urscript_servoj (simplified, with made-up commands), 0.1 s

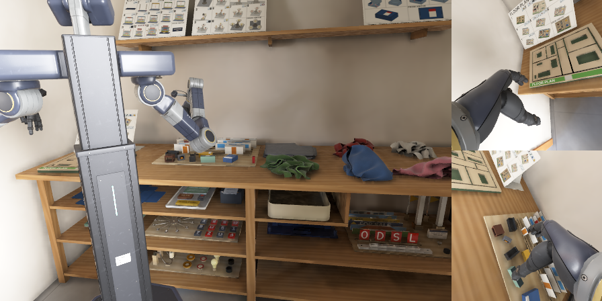R joints 94 46 -43 110 61 -102 -16, 351 -462 223, 0 0 -100, 100 0 0, 96, tips 15 -12 123, 21 106 124, 4 106 125, -13 107 122, -28 104 102. L joints 51 66 -58 105 55 -91 21, 515 218 256, 0 0 -100, -97 24 0, 89, tips 15 5 124, 23 -99 125, 6 -100 125, -10 -40 66, -21 -39 59. Torso joints 558. Base. Camera -1040 94 477, 84 -48 -26, -50 -86 -3
right: servoj([1.6359, 0.8098, -0.7484, 1.9272, 1.0605, -1.7881, -0.2712])
right: rq_move(0)
right: set_thumb([0.015, -0.012, 0.123])
right: set_index([0.021, 0.106, 0.124])
right: set_middle([0.004, 0.106, 0.125])
right: set_ring([-0.013, 0.107, 0.122])
right: set_little([-0.028, 0.104, 0.102])
left: servoj([0.8971, 1.1472, -1.0062, 1.8317, 0.9656, -1.5906, 0.3719])
left: rq_move(18)
left: set_thumb([0.015, 0.005, 0.124])
left: set_index([0.023, -0.099, 0.125])
left: set_middle([0.006, -0.100, 0.125])
left: set_ring([-0.010, -0.040, 0.066])
left: set_little([-0.021, -0.039, 0.059])
set_torso([0.558])
set_base([0.000, 0.000, 0.0000])

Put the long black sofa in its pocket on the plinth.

left: servoj([0.8967, 1.1482, -0.9876, 1.7690, 1.0598, -1.5470, 0.1784])
left: rq_move(16)
left: set_thumb([0.015, 0.006, 0.124])
left: set_index([0.024, -0.099, 0.125])
left: set_middle([0.006, -0.099, 0.125])
